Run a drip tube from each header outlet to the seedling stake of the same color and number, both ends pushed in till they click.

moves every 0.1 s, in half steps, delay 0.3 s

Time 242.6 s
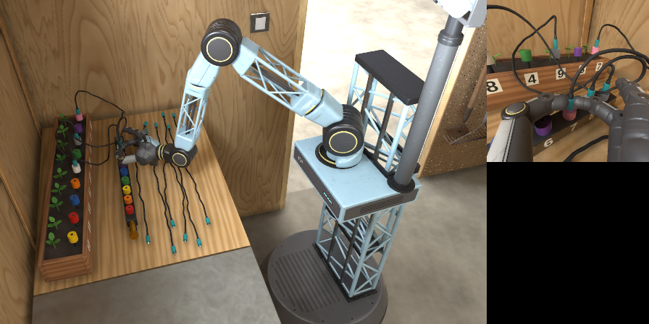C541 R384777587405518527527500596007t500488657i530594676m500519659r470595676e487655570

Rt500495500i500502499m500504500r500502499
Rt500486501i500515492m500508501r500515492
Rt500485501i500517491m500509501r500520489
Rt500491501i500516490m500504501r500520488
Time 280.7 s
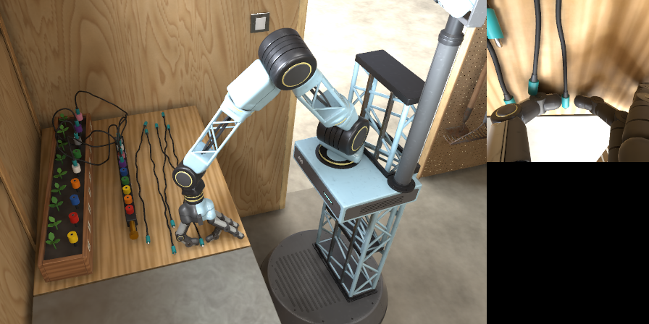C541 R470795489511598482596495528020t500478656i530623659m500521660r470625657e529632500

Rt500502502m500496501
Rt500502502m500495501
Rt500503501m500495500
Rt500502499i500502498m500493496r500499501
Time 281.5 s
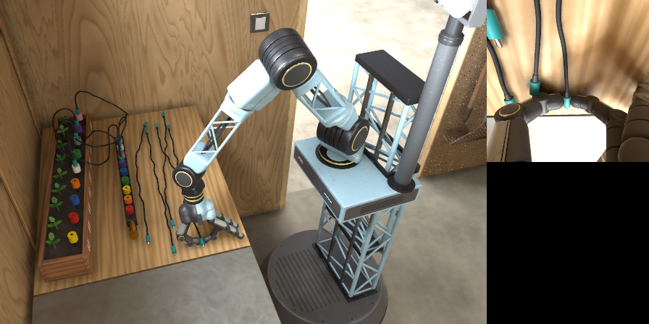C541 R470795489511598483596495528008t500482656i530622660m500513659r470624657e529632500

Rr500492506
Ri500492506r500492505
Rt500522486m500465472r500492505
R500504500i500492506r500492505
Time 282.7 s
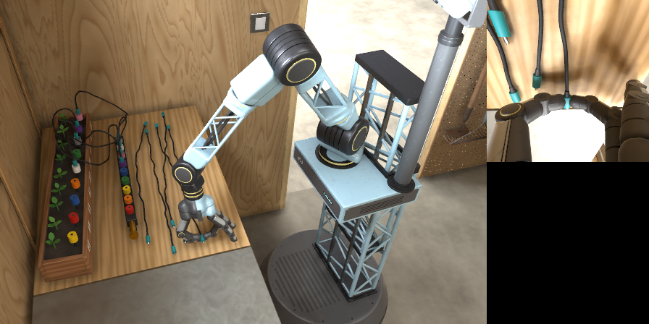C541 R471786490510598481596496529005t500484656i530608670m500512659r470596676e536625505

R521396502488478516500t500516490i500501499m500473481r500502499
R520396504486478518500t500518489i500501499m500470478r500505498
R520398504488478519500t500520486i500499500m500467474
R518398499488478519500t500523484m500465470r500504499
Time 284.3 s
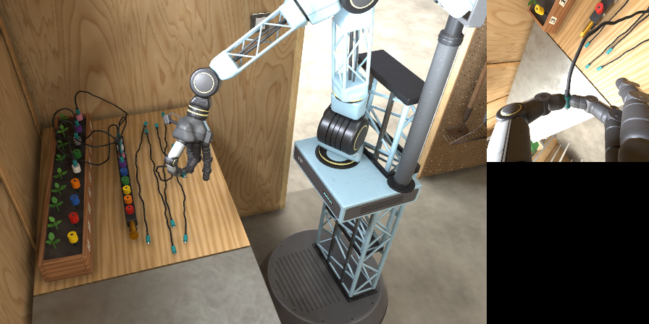C541 R452721492468586459544551574004t500484657i530595676m500512660r470595677e569604543

R391532505518498532500
R394536505523500534500
R399538508524504535500
R409536510524506535500
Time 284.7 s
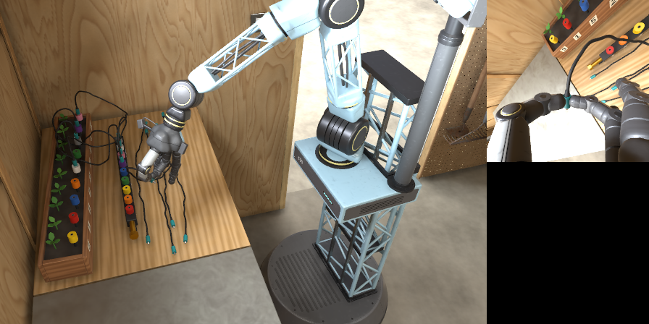C541 R428727493453582467530549582004t500484657i530595677m500512660r470595677e556609530

R422532512524508532500
R433526513524508532500
R443520512525510534500
R448514515524510535500
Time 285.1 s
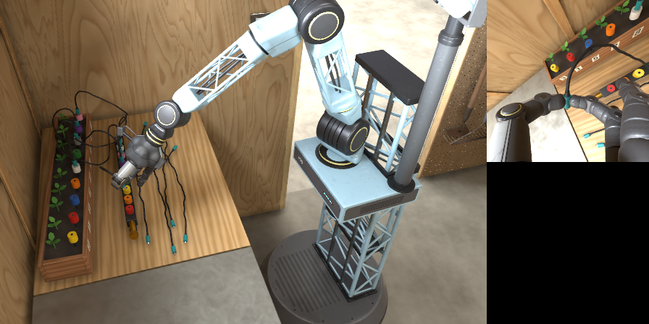C541 R407734495435574481520540589004t500484657i530595677m500512660r470595677e543615523

R454510509524510535500
R454508512523512534500
R453510511523512534500
R448514515524512532500
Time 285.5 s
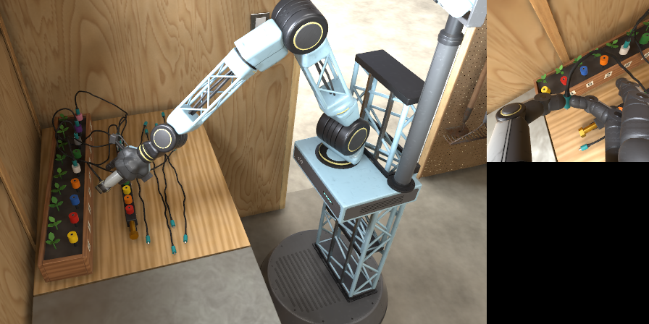C541 R396737497421561496518530594004t500484657i530595677m500512660r470595677e536619521

R444518522525514531500
R441524527527516530500
R441534530526516528500
R441544530524516524500
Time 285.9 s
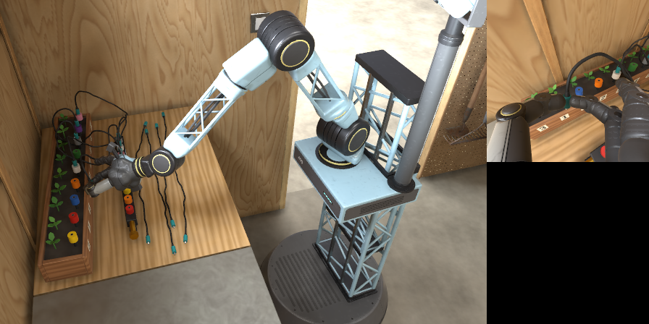C541 R384739501409538513520516597004t500484657i530595677m500512660r470595677e525630509

R449546527519514518500
R465544518514508512500
R478534515507504507500
R485522508503502503500t500522485i500499500m500464471r500499500
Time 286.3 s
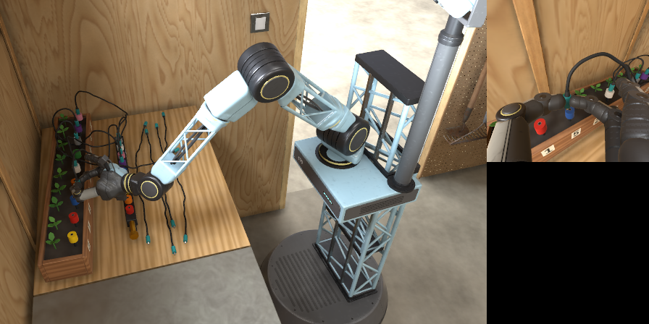C541 R372745508406519528529503596004t500484657i530595677m500512660r470595677e512648496

R493512504t500520487i500497501m500467475r500496501
R499506501t500517489i500494502m500471480r500493503
Rt500514492i500493503m500476485r500492503
Rt500511494i500496501m500480488r500497501
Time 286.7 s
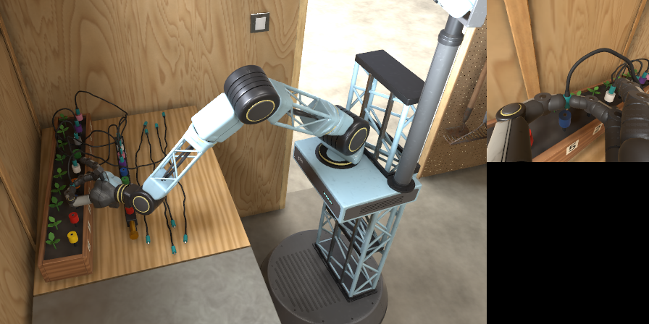C541 R367751510406513531532500595004t500484657i530594677m500512660r470594677e508654494

Ri500501500r500502499
Ri500504498r500505498
Ri500505498r500505498
hold
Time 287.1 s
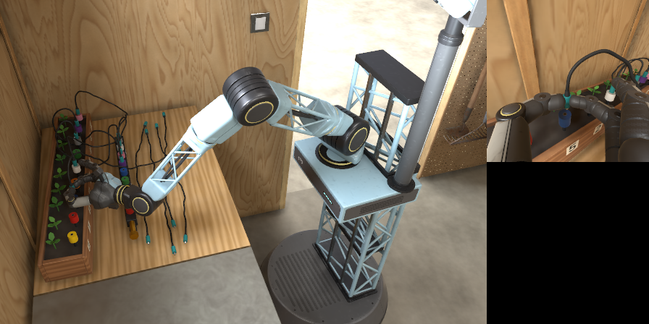C541 R367752510406513531532500595005t500484657i530588679m500512660r470587679e507655494

Ri500503499r500503499
R500504500499500501500
R496514498494502503500
R492522500493502504500
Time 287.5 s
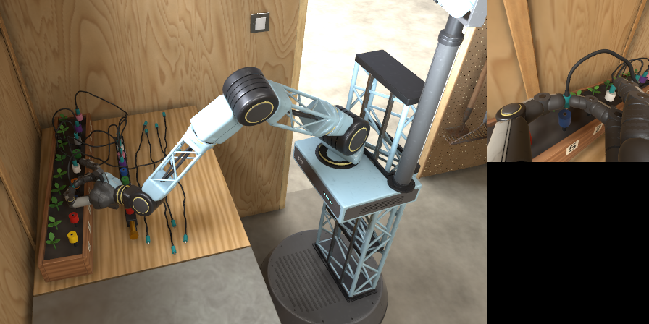C541 R367752510406513531532500595005t500483657i530593677m500512660r470592677e507655494

R494520500t500513492m500479487r500501500
R499516501t500512493m500480488
R500512500
R500512500
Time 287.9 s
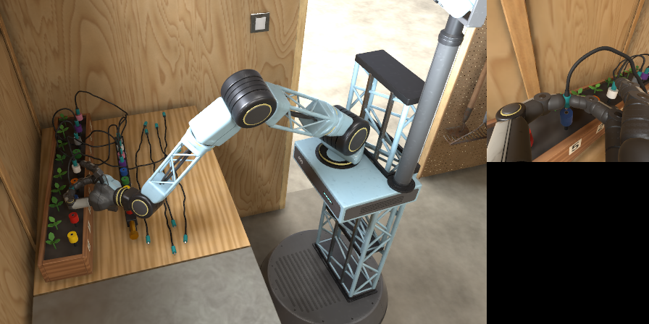C541 R366755510406513532532504595005t500483657i530594677m500512660r470594677e505658493

R500512500
R500512500t500514491m500477485
Rt500517490m500473482
R499510501t500519488m500470478
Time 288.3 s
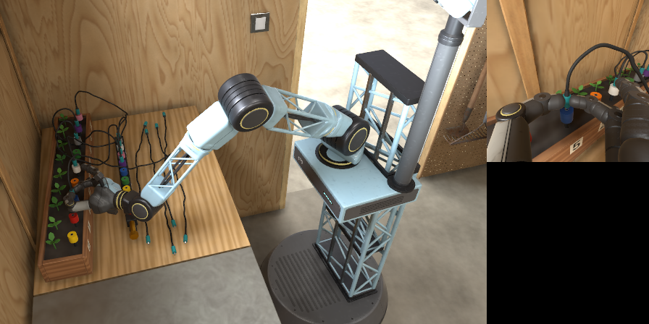C541 R366757510406512532532504595005t500483657i530594677m500512660r470595677e504659493

Rt500521486m500467475
Rt500523484m500464471
Rt500524483m500463469
hold
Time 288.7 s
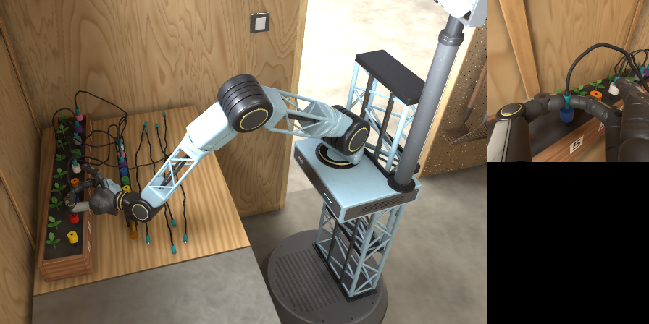C541 R366758510406512532532504595005t500484657i530594677m500512660r470595677e504659493

R500512500
R500518500
R500526500
R500536500
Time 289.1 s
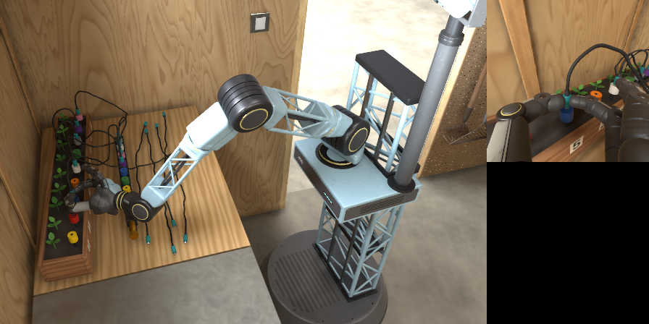C541 R366758510406512532532504595004t500484657i530594677m500512660r470595677e504660493

R500536500
hold
R500522500
R500508500
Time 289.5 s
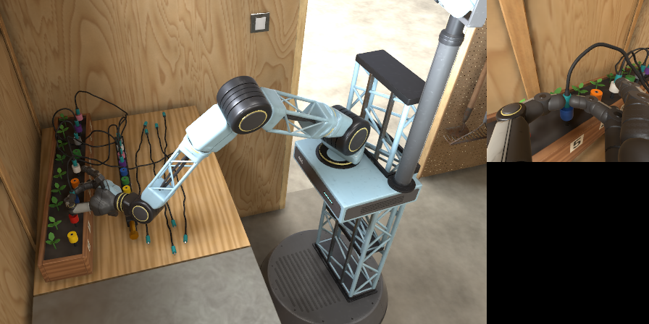C541 R366759510406512532532505595004t500484657i530594677m500512660r470595677e503661493

R500500500
R500496500
R500494500
Rt500521486i500498501m500466473r500498500
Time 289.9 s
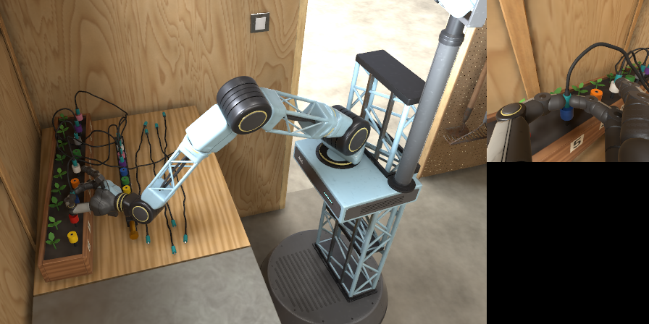C541 R366759510406513532532504595004t500484657i530594677m500512660r470595677e503660493

Rt500519487m500468475
Rt500522485i500499500m500465472r500499500
Rt500524483i500501499m500463468r500501500
hold
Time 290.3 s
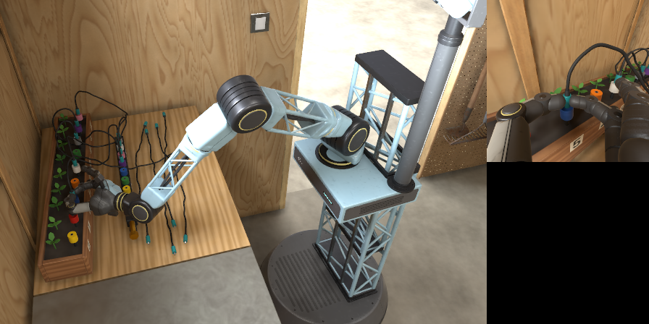C541 R366759510406513532532504595004t500484657i530593677m500512660r470593677e503660493

Rt500523484m500464470
Rt500511493m500480488
Rt500499500i500499501m500499500
Rm500500501
Rt500499500m500500499
Rt500499500m500500499
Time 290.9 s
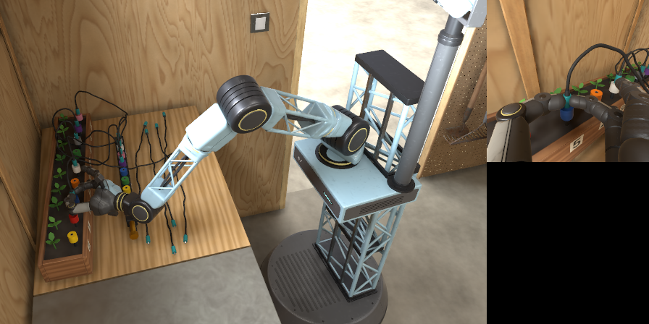C541 R366759510406513532532504595005t500484657i530594676m500512661r470594677e503660493

Rt500498500m500500499
Rt500494500i500504498m500505499r500503498
Rt500492500i500517491m500508499r500516491
Rt500494501i500524486r500517491
Rt500500501i500522486m500501500r500516490
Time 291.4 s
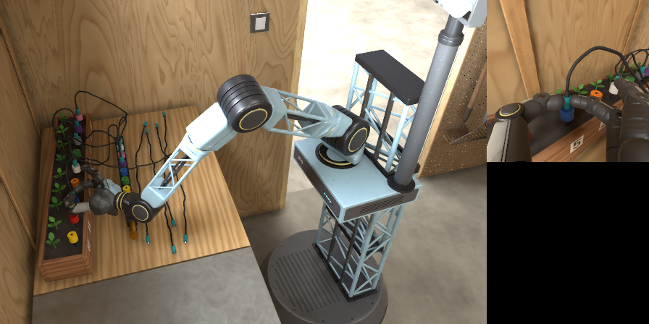C541 R366758510406512532532504595009t500482657i530593677m500514661r470594677e504660493

R507500499t500499500i500515489m500502500r500515489
R517500495t500496500i500509493m500505500r500513490
R524496491499500499500t500492500m500509500
R529490490t500489500i500502498m500510500r500505496
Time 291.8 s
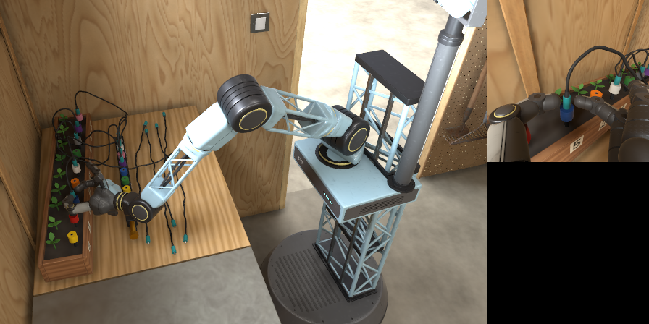C541 R366758510406513532532504595021t500476658i530617663m500520660r470612666e504659493

R527480491497500494500t500488504i500501499m500511503
R526474493496500487500t500488509m500511508
R522466494494500484500t500488513i500503497m500512512
R517464495495500483500t500490514m500510513
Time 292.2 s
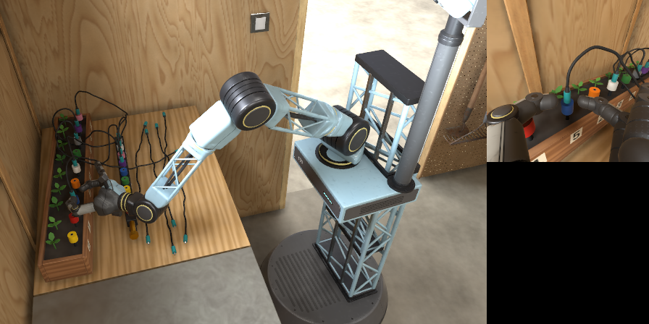C541 R371757508406514531532504595039t500468657i530623659m500530660r470624658e508655493

R516464494495500483500t500495509
R516464494494498481500
R517464495492498483500
R516464496494500484500t500501499i500504496
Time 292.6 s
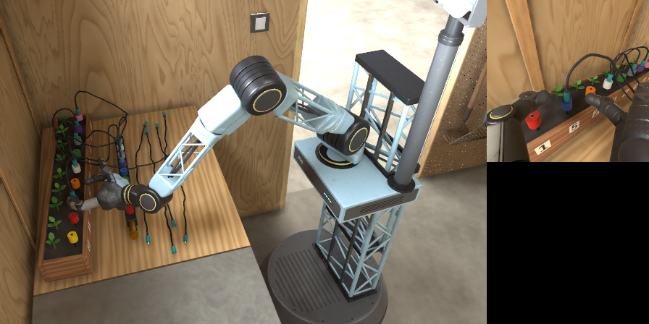C541 R375751507408525531533504594068t500454672i530622659m500545674r470624657e514644498

R516464494495500483500
R516464494494500481500t500500499
R520460504495498483500e537462526
R523458517498496486500e538460530
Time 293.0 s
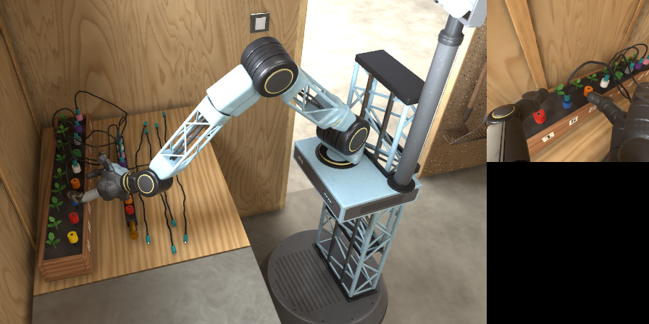C541 R379744506412537529533504594070t500453675i530622659m500546677r470624657e521635504

R522468536502490490500e532462538
R519486556505484493500
R515502567504480496500
R512508570505478493500
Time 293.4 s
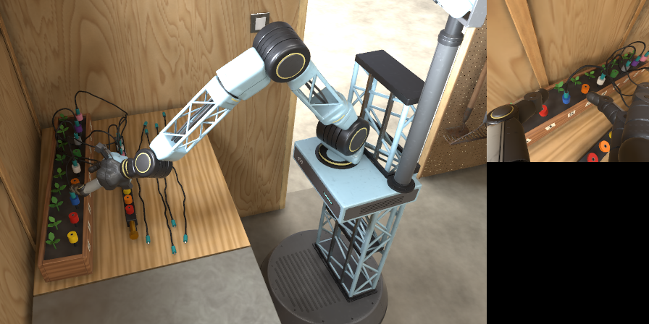C541 R383735507416547526531503595070t500453674i530622659m500546677r470624657e529627510

R511510571503478489500e500478562
R507514572502480485500i500503498e499482561
R508514568502482482500t500503494m500496494e497486557
R506510565501484480500t500507489m500493489e499486558
